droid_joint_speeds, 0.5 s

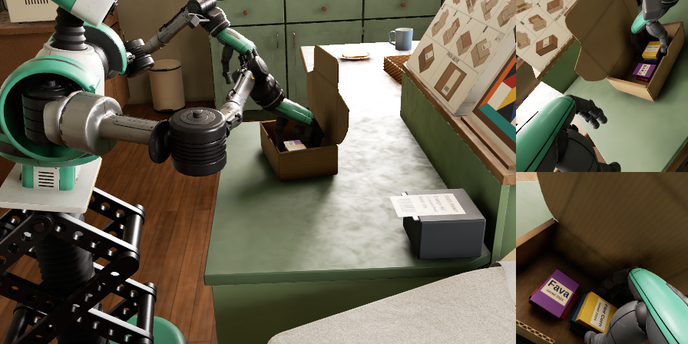R joints 94 33 -83 106 51 -81 70, 553 -25 45, 0 1 -100, 100 8 0, 50, tips 15 15 124, 24 79 125, 6 79 125, -10 42 57, -22 41 52. L joints 47 69 -11 128 80 -86 18, 454 247 147, 0 0 -100, -90 44 0, 57, tips 15 -11 125, 24 -83 126, 6 -83 125, -10 -40 66, -21 -39 60. Torso joints 182. Base. Camera 336 -1266 567, 9 90 -42, 99 -12 -5

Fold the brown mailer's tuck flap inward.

[0.10, -0.02, 0.12, -0.02, 0.14, -0.12, -0.07, 0.47, 0.000, -0.002, 0.000, 0.000, 0.000, 0.000, 0.000, 0.000, 0.000, 0.000, 0.002, 0.009, 0.002, -0.007, 0.012, 0.00, 0.00, 0.00, 0.00, 0.00, 0.00, 0.00, 0.40, 0.000, 0.000, 0.000, 0.000, 0.000, 0.000, 0.000, 0.000, 0.000, 0.000, 0.000, 0.000, 0.000, 0.000, 0.000, 0.000, 0.000, 0.000, 0.000]
